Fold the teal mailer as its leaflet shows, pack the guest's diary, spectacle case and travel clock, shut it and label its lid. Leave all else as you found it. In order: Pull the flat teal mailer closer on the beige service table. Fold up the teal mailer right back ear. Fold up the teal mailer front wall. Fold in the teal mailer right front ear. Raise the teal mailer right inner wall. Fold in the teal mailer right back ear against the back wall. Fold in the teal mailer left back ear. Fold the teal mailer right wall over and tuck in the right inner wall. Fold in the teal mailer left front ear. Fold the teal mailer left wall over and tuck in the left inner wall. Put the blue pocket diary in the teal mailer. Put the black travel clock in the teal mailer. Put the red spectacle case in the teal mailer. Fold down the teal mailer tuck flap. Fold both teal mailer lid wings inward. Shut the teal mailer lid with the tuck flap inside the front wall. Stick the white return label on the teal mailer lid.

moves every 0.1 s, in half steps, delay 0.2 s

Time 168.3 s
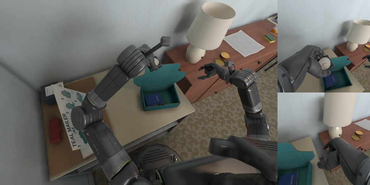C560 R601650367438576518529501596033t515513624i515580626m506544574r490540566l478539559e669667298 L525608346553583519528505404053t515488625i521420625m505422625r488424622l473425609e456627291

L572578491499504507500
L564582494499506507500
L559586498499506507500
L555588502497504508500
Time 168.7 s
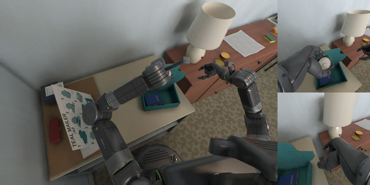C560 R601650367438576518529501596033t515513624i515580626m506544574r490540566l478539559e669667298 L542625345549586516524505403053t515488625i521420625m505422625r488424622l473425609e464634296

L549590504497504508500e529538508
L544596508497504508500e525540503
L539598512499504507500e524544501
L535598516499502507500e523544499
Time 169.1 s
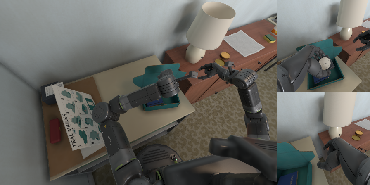C560 R601650367438576518529501596033t515513624i515580626m506544574r490540566l478539559e669667298 L555645345544589513520504402053t515488625i521420625m505422625r488424622l473425609e471643299

L532598520497502508500
L527596524497504508500
L522598523498504505500
L510582515499502503500
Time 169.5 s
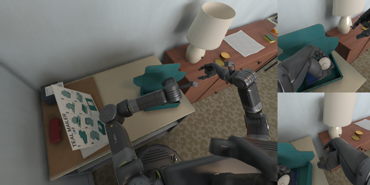C560 R601650367438576518529501596033t515513624i515580626m506544574r490540566l478539559e669667298 L563667349539591510518503402053t515488625i521420625m505422625r488424622l473425609e476652299

L501568504e502528488
L497560497
L497554497
L499532498
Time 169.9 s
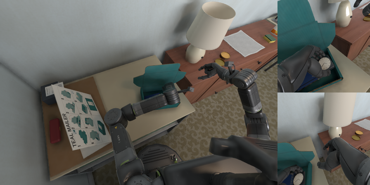C560 R601650368438576518529501596033t515513624i515580626m506544574r490540566l478539559e669667298 L566686353537593507515502401053t515488625i521420625m505422625r488424622l473425609e479660297

L499510498
hold
hold
hold
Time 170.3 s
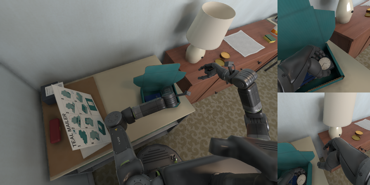C560 R601650367438576518529501596033t515513624i515580626m506544574r490540566l478539559e669667298 L566694352537593507515502401053t515488625i521420625m505422625r488424622l473425609e479664295

hold
L497496497
L495496498
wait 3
L499524496
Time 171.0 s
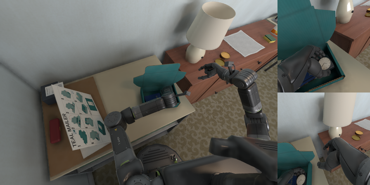C560 R601650367438576518529501596033t515513624i515580626m506544574r490540566l478539559e669667298 L565694352537593507515502401053t515488625i521420625m505422625r488424622l473425609e479664294

L499548496
L499542498
L497522499
L499514498e500500500
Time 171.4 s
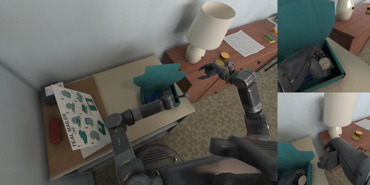C560 R601650367438576518529501596033t515513624i515580626m506544574r490540566l478539559e669667298 L565701352537593507515502401053t515488625i521420625m505422625r488424622l473425609e479667293

L497512499
L497504499
hold
hold
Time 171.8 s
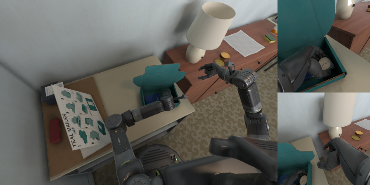C560 R601650367438576518529501596033t515513624i515580626m506544574r490540566l478539559e669667298 L565704352537593507515502401053t515488625i521420625m505422625r488424622l473425609e479668292

Lt501475495i499515498m500507498r500504499
Lt500491500i500505500m500503500r500501500
Lt500501500i500499500m500499500r500499500l500499500
Lt500501500i500499500r500498500l500498500
Lt500501500i500498500m500498500r500498500l500497500
Lt500501500i500498500m500497500r500497500l500497500
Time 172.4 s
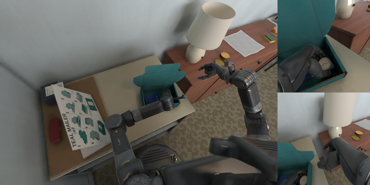C560 R601650367438576518529501596033t515513624i515580626m506544574r490540566l478539559e669667298 L565704352537593507515502401055t515490625i521420625m505421625r487424622l473425609e479668292

Lt500505500i500494500m500494500r500493500l500493500
Lt500506500i500492500m500491500r500488500l500487499
Lt500504500i500494500
Li500498500l500493499
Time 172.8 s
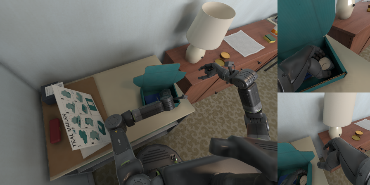C560 R601650367438576518529501596033t515513624i515580626m506544574r490540566l478539559e669667298 L565704352537593507515502401063t515494625i521415626m505416625r487418622l473419610e479668292

Lm499499500
Lt500499500l500499500
L499494498
L499474498
L499456498
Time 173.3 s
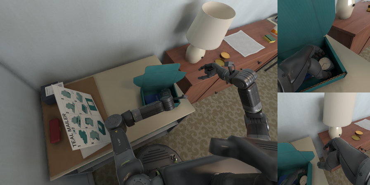C560 R601650367438576518529501596033t515513624i515580626m506544574r490540566l478539559e669667298 L565704352537593507516502401070t515496625i521411626m504411625r487410622l473408608e479668292

L499464496
hold
hold
hold
